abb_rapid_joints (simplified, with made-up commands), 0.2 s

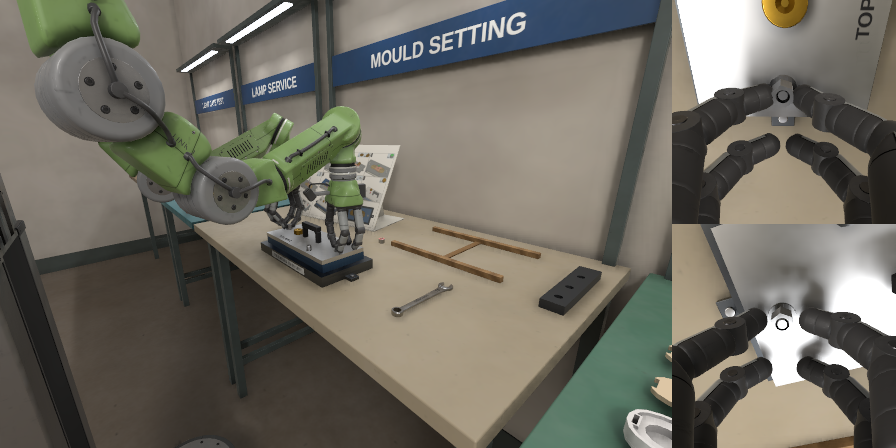R joints -12 0 31 80 122 145 59, 490 -108 70, 0 0 -100, 25 97 0, 19, tips 19 -18 147, 18 18 146, -18 16 146, -18 -16 146. L joints -9 2 19 94 114 154 123, 469 140 72, 0 0 -100, -100 1 0, 10, tips 19 12 146, 18 -14 146, -18 -10 145, -18 9 145. Torso joints 772. Base. Camera 62 -655 325, 57 77 -29, 80 -60 -3
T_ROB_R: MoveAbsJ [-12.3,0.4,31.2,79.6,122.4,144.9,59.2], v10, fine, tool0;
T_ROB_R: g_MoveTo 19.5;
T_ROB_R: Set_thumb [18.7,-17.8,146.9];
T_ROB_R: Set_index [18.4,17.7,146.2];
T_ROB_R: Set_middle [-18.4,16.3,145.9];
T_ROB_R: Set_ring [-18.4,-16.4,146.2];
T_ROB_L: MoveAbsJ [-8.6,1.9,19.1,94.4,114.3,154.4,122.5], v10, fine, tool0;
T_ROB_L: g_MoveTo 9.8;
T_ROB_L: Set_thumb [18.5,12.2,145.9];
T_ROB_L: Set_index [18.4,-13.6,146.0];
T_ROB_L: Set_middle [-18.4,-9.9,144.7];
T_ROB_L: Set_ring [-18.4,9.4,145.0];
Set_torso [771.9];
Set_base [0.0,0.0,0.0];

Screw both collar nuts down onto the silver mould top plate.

T_ROB_R: MoveAbsJ [-13.8,-1.5,35.4,76.5,123.8,142.5,33.4], v100, fine, tool0;
T_ROB_R: g_MoveTo 19.7;
T_ROB_R: Set_thumb [18.7,-17.3,146.9];
T_ROB_R: Set_index [18.4,17.7,146.1];
T_ROB_R: Set_middle [-18.4,18.3,146.9];
T_ROB_R: Set_ring [-18.4,-18.0,146.3];
T_ROB_L: MoveAbsJ [-8.7,1.3,22.7,90.4,116.5,152.0,99.3], v80, fine, tool0;
T_ROB_L: g_MoveTo 0.0;
T_ROB_L: Set_thumb [18.5,-0.9,139.5];
T_ROB_L: Set_index [18.4,6.7,136.5];
T_ROB_L: Set_middle [-18.4,6.8,137.0];
T_ROB_L: Set_ring [-18.4,-7.3,136.5];
Set_base [0.1,-0.2,0.0];
